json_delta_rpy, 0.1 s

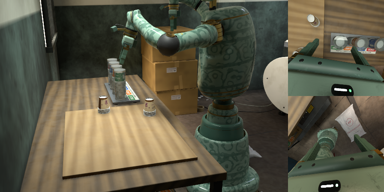R 350 -264 326, 0 0 -100, 0 -100 0, 110. L 509 346 232, 32 12 -94, 35 -94 0, 104. Base. Camera 22 1720 519, 25 -92 -31, -97 -26 -2

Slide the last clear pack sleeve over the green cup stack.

{"left": {"position": {"x": -16.9, "y": 13.6, "z": 6.8}, "grip": 1.00}}
